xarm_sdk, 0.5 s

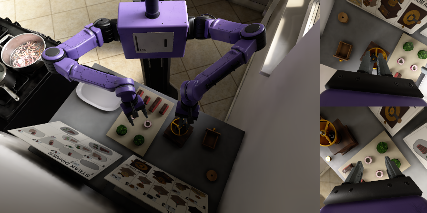R 502 -82 165, 29 17 -94, 50 -87 0, 64. L 551 128 192, 36 -9 -93, -26 -97 -1, 22. Base. Camera 836 21 1074, -40 0 -92, 3 100 -1
right.set_servo_cartesian([502.4, -82.4, 165.1, 180.0, -19.9, 29.9])
right.set_gripper_position(579)
left.set_servo_cartesian([551.3, 127.7, 191.7, -179.4, -21.9, -15.0])
left.set_gripper_position(203)
base.move(0.0, 0.0, 0.0)

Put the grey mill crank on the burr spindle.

right.set_servo_cartesian([502.4, -82.4, 165.0, 179.9, -19.9, 29.9])
left.set_servo_cartesian([538.2, 112.4, 178.3, -179.8, -22.1, -26.0])
left.set_gripper_position(0)
base.move(0.1, 0.0, 0.0)
